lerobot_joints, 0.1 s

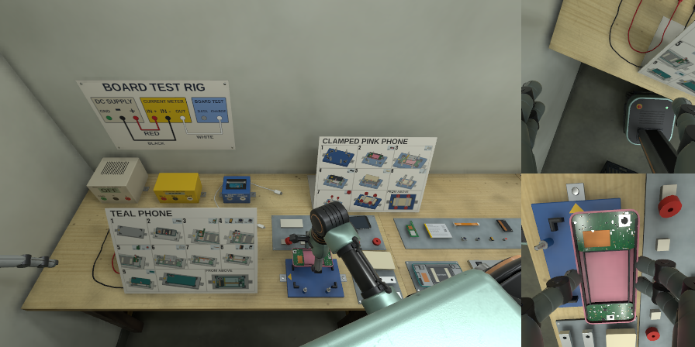R joints -12 11 109 11 -96 24, 356 -282 85, 1 0 -100, 94 -35 1, 53, tips 0 -36 145, 12 35 147, -12 35 147. L joints 11 49 113 52 -105 108, 466 408 309, 17 0 -98, 0 -100 0, 126, tips 0 75 145, 12 -74 147, -12 -74 147. Torso joints 879. Base. Head -20 49. Camera 126 -25 833, 61 -22 -76, -34 -94 0
{"right_j1.pos": -11.8, "right_j2.pos": 11.0, "right_j3.pos": 109.2, "right_j4.pos": 11.1, "right_j5.pos": -96.3, "right_j6.pos": 23.9, "right_grip.pos": 42, "right_thumb_x.pos": 0.0, "right_thumb_y.pos": -35.7, "right_thumb_z.pos": 145.2, "right_index_x.pos": 11.5, "right_index_y.pos": 34.7, "right_index_z.pos": 146.7, "right_middle_x.pos": -11.5, "right_middle_y.pos": 34.7, "right_middle_z.pos": 146.7, "left_j1.pos": 10.6, "left_j2.pos": 49.3, "left_j3.pos": 113.1, "left_j4.pos": 51.9, "left_j5.pos": -105.2, "left_j6.pos": 108.0, "left_grip.pos": 100, "left_thumb_x.pos": 0.0, "left_thumb_y.pos": 75.1, "left_thumb_z.pos": 145.4, "left_index_x.pos": 11.5, "left_index_y.pos": -74.1, "left_index_z.pos": 146.5, "left_middle_x.pos": -11.5, "left_middle_y.pos": -74.1, "left_middle_z.pos": 146.5, "t1.pos": 879.4, "forward.pos": 0.0, "left.pos": 0.0, "turn_left.pos": 0.0, "pan.pos": -19.9, "tilt.pos": 49.1}

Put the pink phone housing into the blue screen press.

{"right_j1.pos": -17.7, "right_j2.pos": 10.8, "right_j3.pos": 112.0, "right_j4.pos": 10.4, "right_j5.pos": -93.3, "right_j6.pos": 24.0, "right_grip.pos": 30, "right_thumb_x.pos": 0.0, "right_thumb_y.pos": -14.8, "right_thumb_z.pos": 140.3, "right_index_x.pos": 11.5, "right_index_y.pos": 18.0, "right_index_z.pos": 143.6, "right_middle_x.pos": -11.5, "right_middle_y.pos": 18.0, "right_middle_z.pos": 143.6, "left_j1.pos": 10.7, "left_j2.pos": 49.1, "left_j3.pos": 112.9, "left_j4.pos": 51.7, "left_j5.pos": -105.3, "left_j6.pos": 107.7, "left_grip.pos": 100, "left_thumb_x.pos": 0.0, "left_thumb_y.pos": 75.2, "left_thumb_z.pos": 145.4, "left_index_x.pos": 11.5, "left_index_y.pos": -74.1, "left_index_z.pos": 146.5, "left_middle_x.pos": -11.5, "left_middle_y.pos": -74.1, "left_middle_z.pos": 146.5, "t1.pos": 879.4, "forward.pos": 0.0, "left.pos": -0.2, "turn_left.pos": 0.0, "pan.pos": -19.8, "tilt.pos": 49.1}
